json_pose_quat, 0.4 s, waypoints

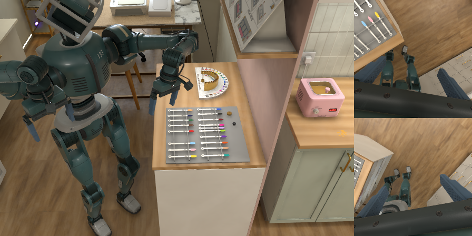R 375 -301 506, 0 0 -100, 0 -100 0, 110. L 442 92 378, -7 -24 -97, 4 -97 23, 110. Base. Camera 1137 -554 1191, -51 53 -68, 73 68 -1
{"right": {"position": [0.375, -0.301, 0.506], "rotation": [0.001, -1.000, 0.000, 0.000], "gripper": 0.110}, "left": {"position": [0.442, 0.092, 0.378], "rotation": [0.119, 0.992, 0.018, -0.036], "gripper": 0.110}, "base": [0.000, 0.000, 0.000]}

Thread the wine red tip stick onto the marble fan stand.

{"right": {"position": [0.375, -0.300, 0.506]}, "left": {"position": [0.475, 0.198, 0.261], "rotation": [0.201, 0.964, 0.169, -0.046]}}
